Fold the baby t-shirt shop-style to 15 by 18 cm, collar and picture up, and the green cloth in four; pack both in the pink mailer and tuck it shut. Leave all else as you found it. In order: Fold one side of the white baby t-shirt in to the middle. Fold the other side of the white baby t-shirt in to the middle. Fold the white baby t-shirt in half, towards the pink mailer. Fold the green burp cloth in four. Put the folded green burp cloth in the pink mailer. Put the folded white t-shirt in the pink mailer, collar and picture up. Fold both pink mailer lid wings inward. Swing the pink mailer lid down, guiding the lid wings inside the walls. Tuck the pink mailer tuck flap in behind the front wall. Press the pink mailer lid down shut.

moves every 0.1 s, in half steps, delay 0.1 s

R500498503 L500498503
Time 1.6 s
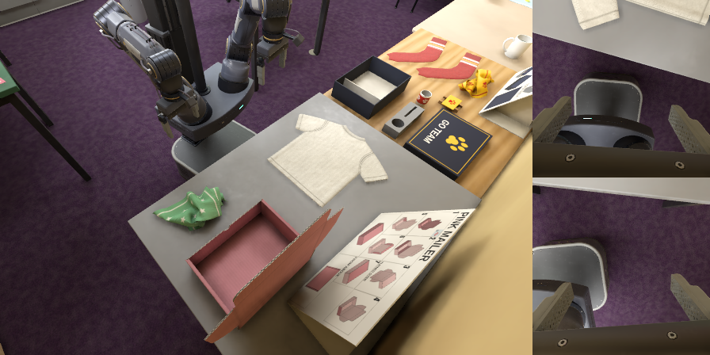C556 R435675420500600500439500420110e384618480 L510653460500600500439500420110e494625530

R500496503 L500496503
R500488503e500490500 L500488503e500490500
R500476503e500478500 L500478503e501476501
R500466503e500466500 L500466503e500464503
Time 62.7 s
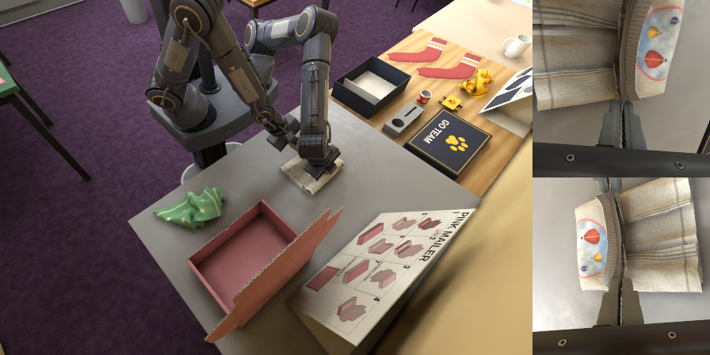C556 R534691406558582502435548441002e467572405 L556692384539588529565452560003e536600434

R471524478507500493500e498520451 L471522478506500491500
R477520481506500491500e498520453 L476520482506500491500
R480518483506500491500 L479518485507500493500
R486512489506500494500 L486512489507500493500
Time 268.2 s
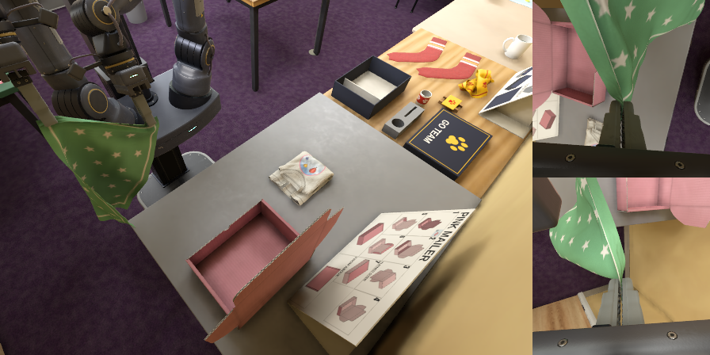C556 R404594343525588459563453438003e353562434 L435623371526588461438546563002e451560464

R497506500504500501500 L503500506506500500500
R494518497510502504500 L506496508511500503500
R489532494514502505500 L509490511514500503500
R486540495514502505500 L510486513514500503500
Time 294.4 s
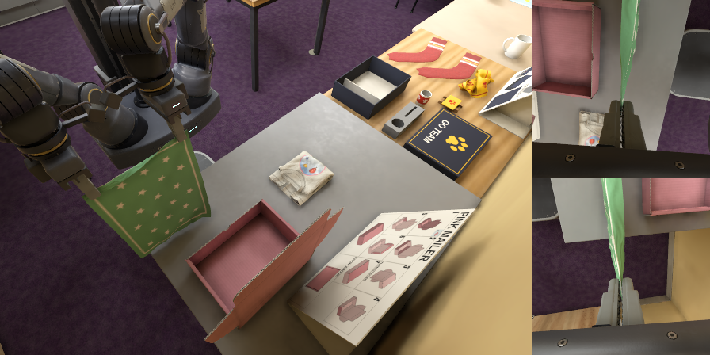C556 R418621321508599489567486427002e348573369 L456618356511599491434514573002e456570438

R517498486 L518498484
R517500486 L517500486
R515500487 L515500487
R513500490 L513500490
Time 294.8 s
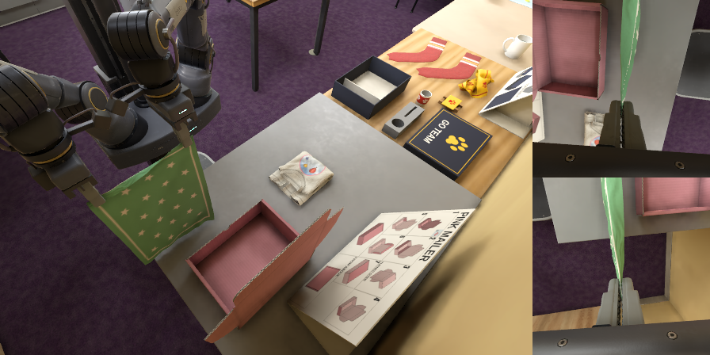C556 R422621317508599489567486427002e351575364 L460618352511599491433514573002e457573434

R511498491 L511498491
R508498494 L508500494
R504500499
R501502501 L501502501
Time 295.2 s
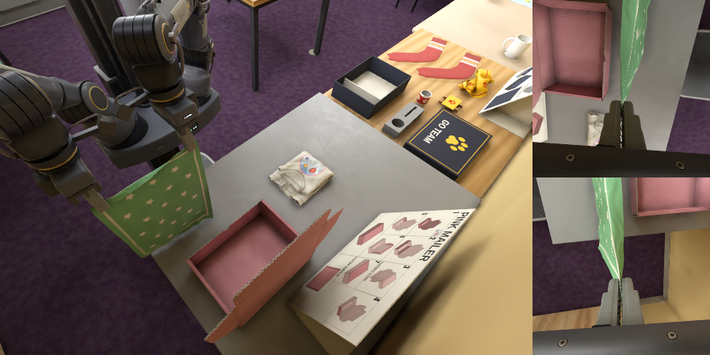C556 R424621314508599489567486427002e353577361 L462618349511599491433514573002e457575432

R500506503 L500504503
R499510504 L500510503
R499514504 L499514504
R499514504 L497516506
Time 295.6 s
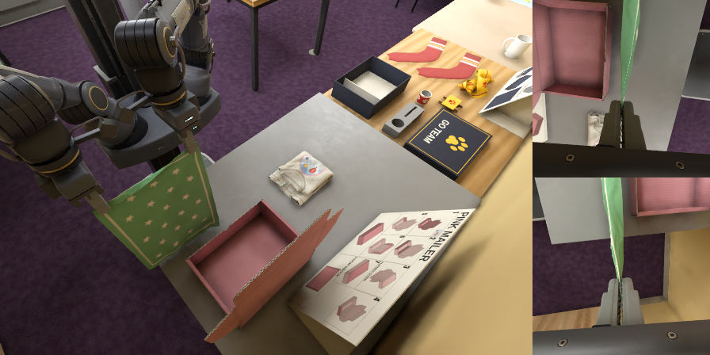C556 R424622314508599488567486427002e353577361 L463619349511599491434514573002e458575432

R497516506 L497516509
R490516513501500501500 L492516514501500501500
R483516523503500503500 L483516523503500503500
R475516531503500503500 L475518531503500503500e492486520
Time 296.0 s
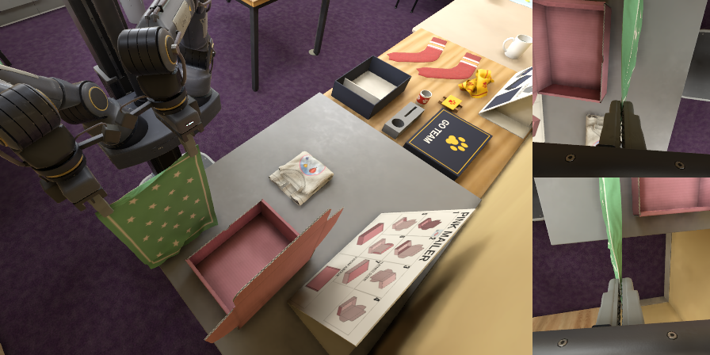C556 R424626315508599489567486427002e352577361 L462624350511599491433513573002e458574433

R471518536504500504500 L472518534503500503500
R472520534 L474520533504500504500
R478522529504500504500 L478522529504500504500
R481524523e487496510 L481526526504500504500
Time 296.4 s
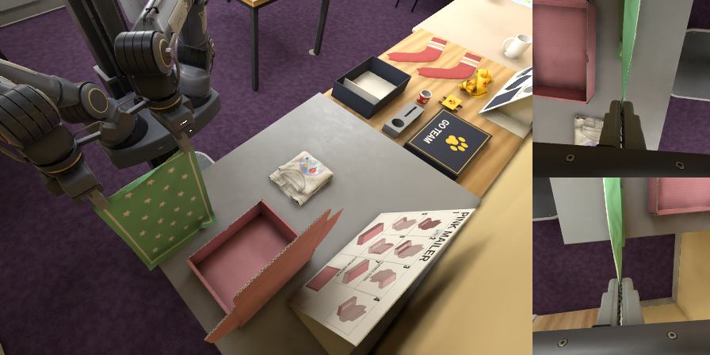C556 R418630321506599491567490427002e348574367 L456628356508599494433510574002e457571438

R482526521504500504500 L481526523504500504500
R481526523504500504500 L481526523
R482528524504500504500 L482528524503500503500
R481528526503500503500 L481528526504500504500
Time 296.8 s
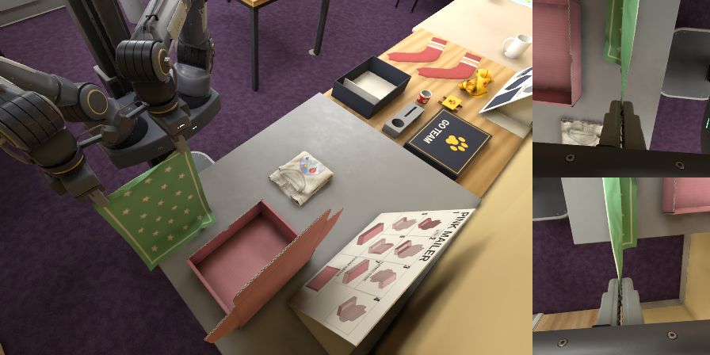C556 R414636325503600494568494427002e346573370 L452633360506600497433507574002e457569440

R479528527503500503500 L481528526504500504500
R478528526504500504500 L479530527504500504500
R476530527504500504500 L479530527
R479532527504500504500 L479532527503500503500
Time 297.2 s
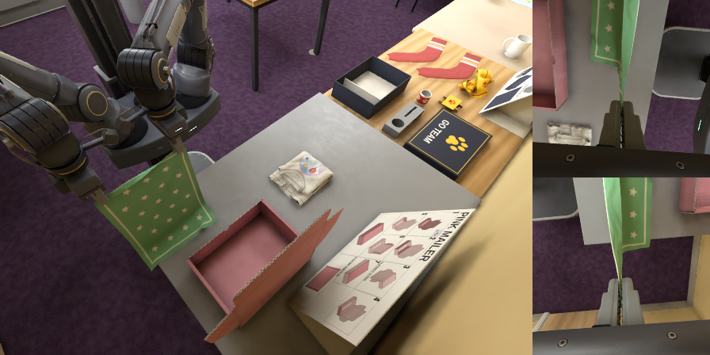C556 R410642330501600497568497426002e345571374 L448640365504600499433503574002e457568442

R478532529 L478532529504500504500
R478530526503500503500 L479532527
R476530527503502503500 L479530527503500503500
R478532529 L476530527503500503500
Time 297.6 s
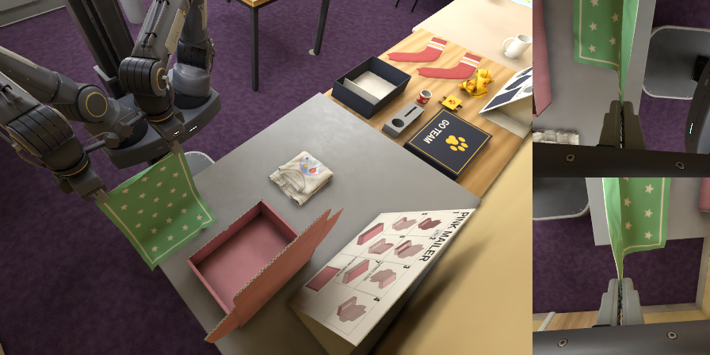C556 R405649335499600499568500426002e344569378 L444647370501600502433500574002e457568443

R478532529503500503500 L478532529
R478530526 L479532527503500503500
R479530524503500503500 L481532526
R479532524 L478532526503500503500
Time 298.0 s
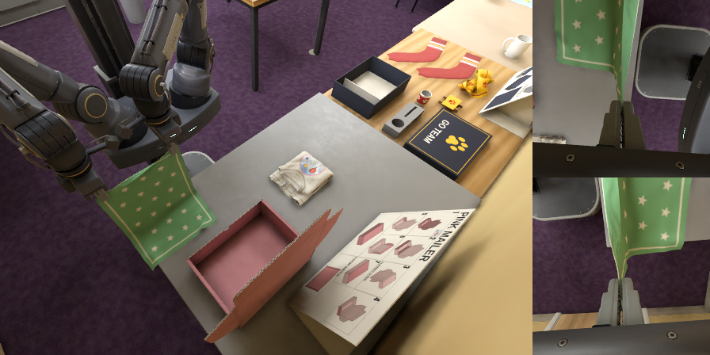C556 R401656340497600501567503426002e344567382 L439653375500600503433497574002e457567444

R479534527503500503500 L479536527503500503500
R478536529 L479538527
R479536524503500503500 L481536526503500503500
R483528520 L483526520
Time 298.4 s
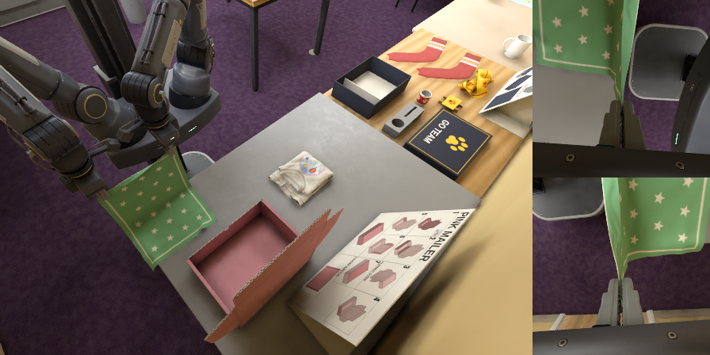C556 R396663345496600503567505426002e345566385 L435661380498600505433495574002e456567444

R489520514503500503500 L489520514503500503500
R493508510 L494510511
hold
L500498503
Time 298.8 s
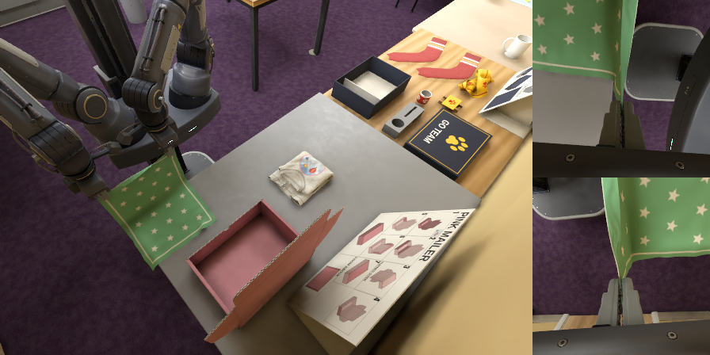C556 R394668347494600504567507426002e344567384 L432666383497600507433493574002e456568443

hold
R501498501
hold
hold
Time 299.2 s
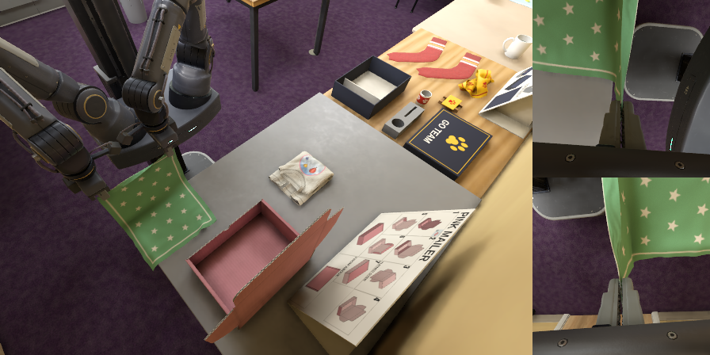C556 R394668347494600504567507426002e344567384 L432666383497600507433493574002e456568443

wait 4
R501498499501500501500 L504498499
R506498494503500503500 L508500494501500501500
R513500487503500503500e487526454 L515502484503498503500
R517500483501500504500 L520502480
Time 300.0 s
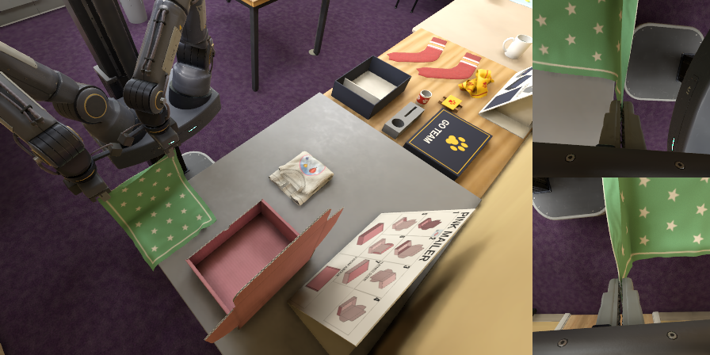C556 R395668346493600506567509426002e344568381 L433666381496600507433492574002e456568442

R518500479503500506500 L522502474503500503500
R519498477504500504500 L525504474
R522504474506500506500 L525510471503502503500
R524510473506502506500 L526514470504500504500
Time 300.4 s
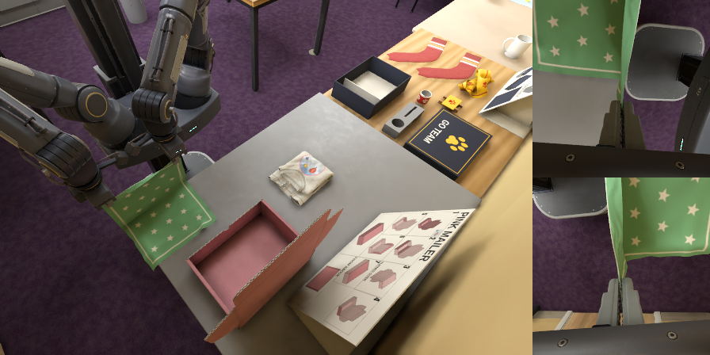C556 R399668341490599508566513426002e342574370 L438667375495599509433489573002e458571438

R526520470507502507500 L528522469504502504500
R526526467507502507500 L531528466504502504500
R528530466509502508500 L529532464504502504500
R528532466509502508500 L529534464504500504500
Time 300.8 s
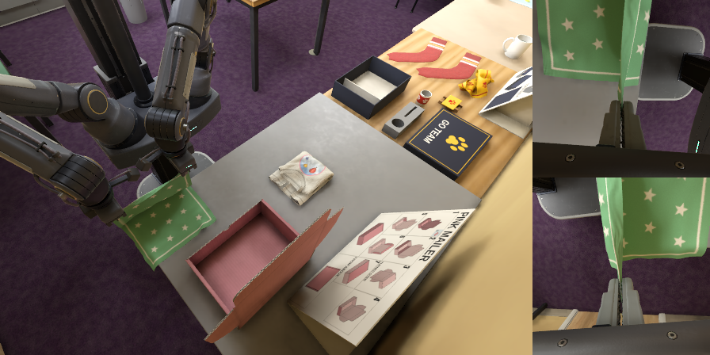C556 R404673334485598514565520426002e346583356 L444672368492599513434485574002e461577430

R526534467506502508500 L531536466
R526536467504500507500 L531538466500502503500
R528536469504500504500 L529540467499502501500
R526538470504502504500e536554457 L528540466
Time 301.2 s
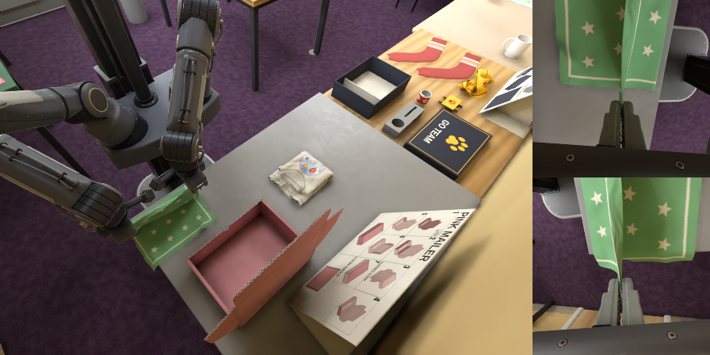C556 R410680327480596519563527427002e354593345 L450680360489598515435482574002e464585422

R522538471504502507500 L526540470499502499500
R521536473504502507500 L524538473
R519534477 L522536477
R518534479503500503500 L520536480
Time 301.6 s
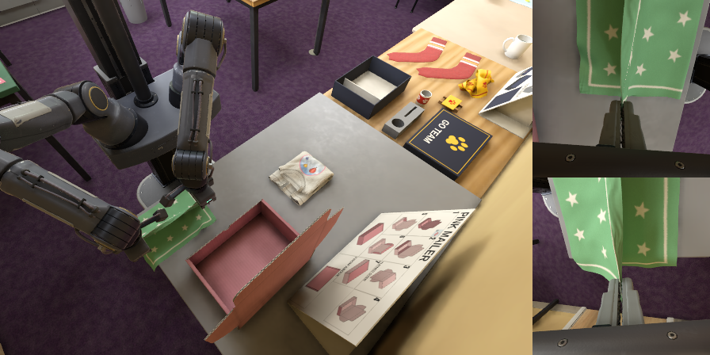C556 R415688321477594523560533427002e361603338 L455688354490598514436483575002e466593416

R517534480501500501500 L518536481499502499500
R517534483501502501500 L517536483
R515532484500502503500 L515534484499500499500
R511530486 L514532486496500499500
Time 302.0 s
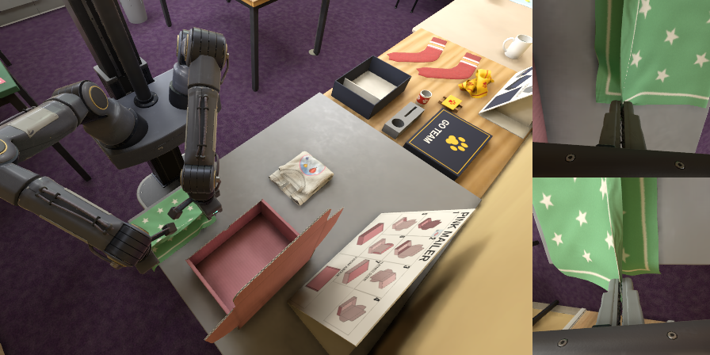C556 R418696316476594525559535427002e367610334 L459696349491599514436483575002e467600411

R510526487501500501500 L513528487
R510522490501500501500 L510524490499502499500
R507516493501502504500 L508518494499502499500
R506510497 L506512497
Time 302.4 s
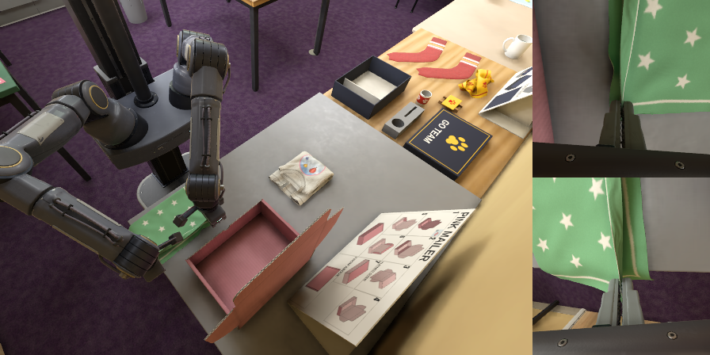C556 R421702313474593526559536428002e371615332 L461702346492599512437485576002e467605408

hold
R499500501500500500500
hold
hold
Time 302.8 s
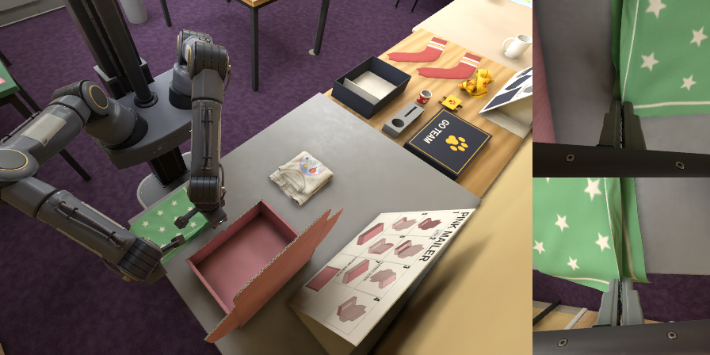C556 R421703313474593526558537427003e373617331 L462703346492599512437486576002e467606408

hold
hold
hold
R500498503500500500510 L500498503500500500510
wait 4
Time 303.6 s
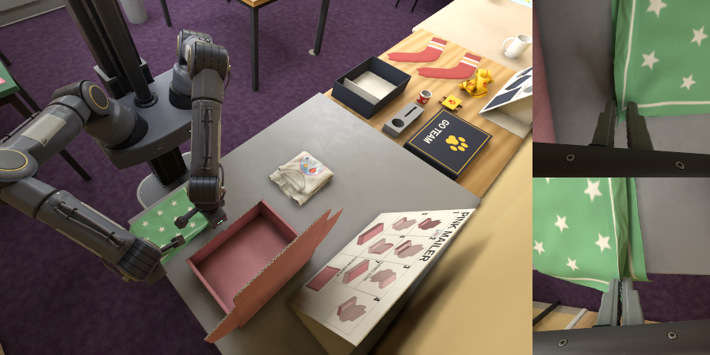C556 R421703313474593526558537427008e373617331 L462703346492599512437486576012e467606408

hold
hold
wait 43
R501498501500500500505 L500498503499500499505
R503496500 L501498501
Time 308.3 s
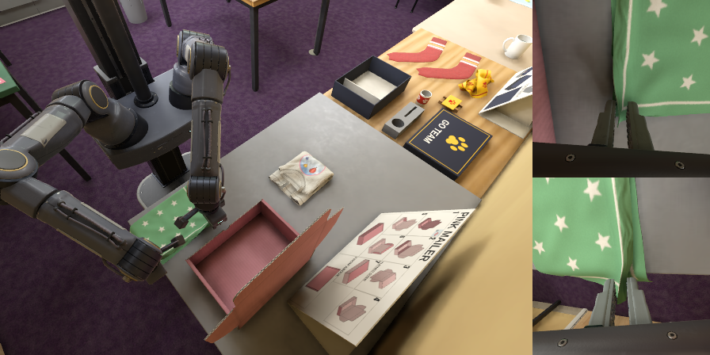C556 R421703313474593526558537427013e373617331 L462703346492599512437486576012e467606408

R504496499500500500510 L503498500500500500510
R506496497 L504496499
R507496496500500500504 L506496497500500500514
R506496494 L506496497
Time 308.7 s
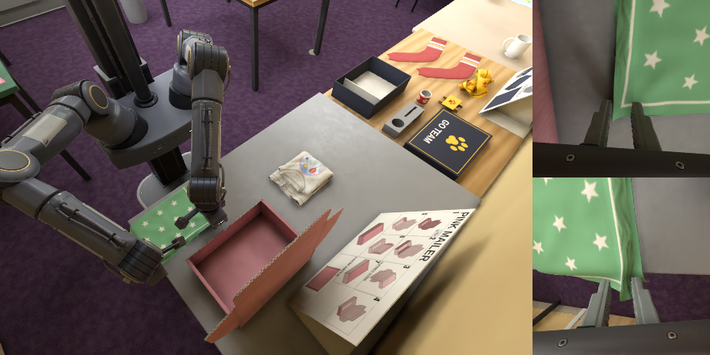C556 R422702312474593527558537428026e373618331 L462702345492599512437486576026e467607408

R506496494 L504496499
R506496497 L504496499
R506494497 L503496500
R501488496497506494500 L504492501497500500500
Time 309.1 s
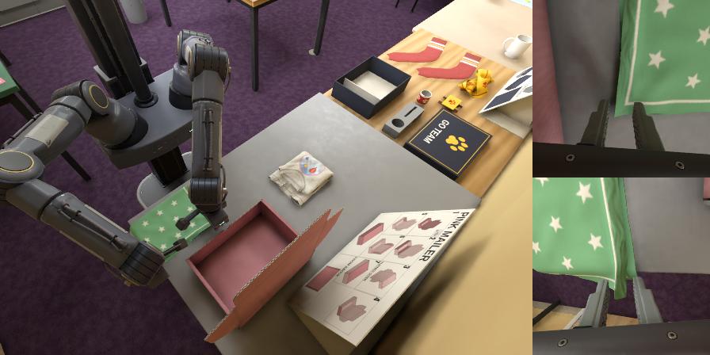C556 R423702311474593527558537428026e375618331 L463702344492599512437486576026e467607407

R496480493496510490503 L504484504494500497500
R490468490496514487500e463486503 L507474507493500496500
R491462486496514487500 L510466510494500497500
R488464483494516486500 L514462511494500497500
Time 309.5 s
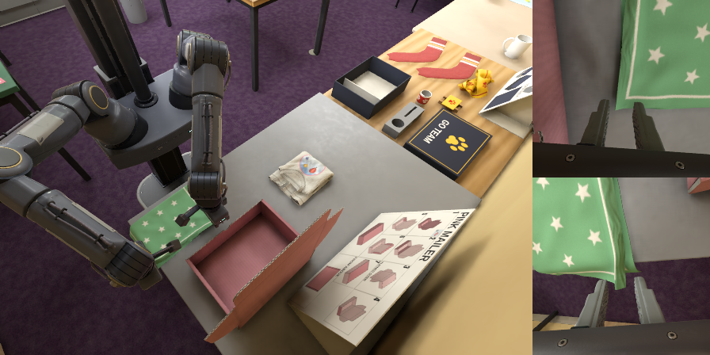C556 R422697308482595526555532422029e371616332 L464698345494599508437490577026e468604409

R488470486496516487500 L514462514494500497500
R486478489503518489500 L513462518492500500500
R484488490511522489504 L513464524490498504500
R482492493514524488500 L513462532490496507500
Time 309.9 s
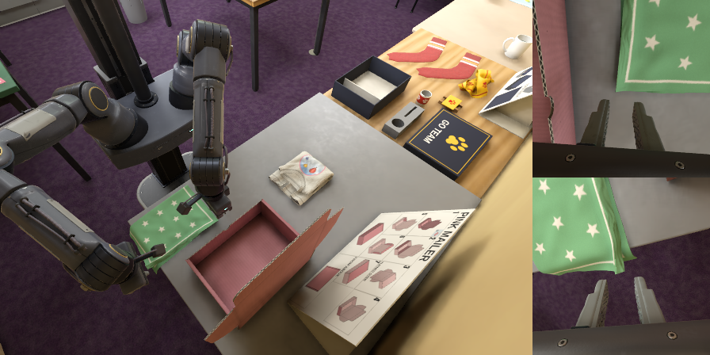C556 R420692305494596528547527416033e363612333 L467691347494600503437494577026e469597414

R482494496515524490500 L510460538492496506500e516454544
R477492497514526491500 L510458544492498506500e515450551
R476494499514526491504 L509458548490498507500
R476494499515524490500 L509462548490498507500
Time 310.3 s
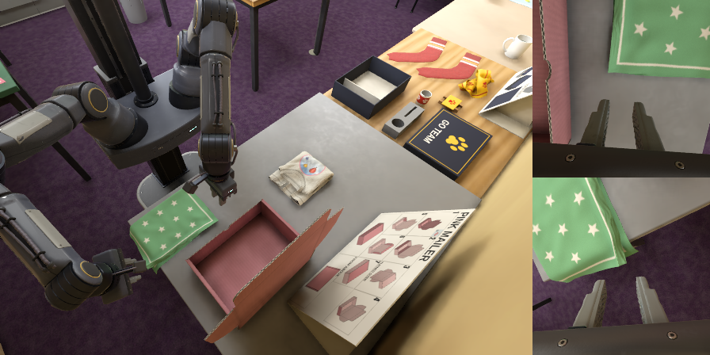C556 R416691304506593537534533412037e357615333 L469683355490599497435496576026e473587424

R476494499515524490500 L509462548490496507500
R476496502515524490500 L506468542492498506500
R475496503514526491504 L505472538490498507500
R476496505515526490500 L503480528490498507500
